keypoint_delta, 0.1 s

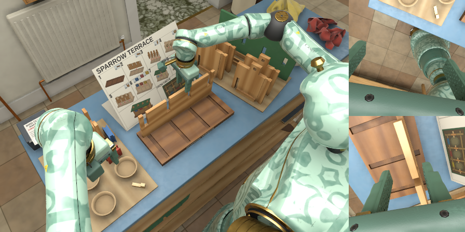R 34 794 669, -2 100 1, -56 -2 83, 44. L -186 604 229, 0 100 0, 67 0 74, 110. Base. Camera 1005, 0 83 55, 100 0 0

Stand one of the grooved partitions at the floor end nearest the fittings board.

R548488517482500494505498507 L501500501500499500500499500 B500500500
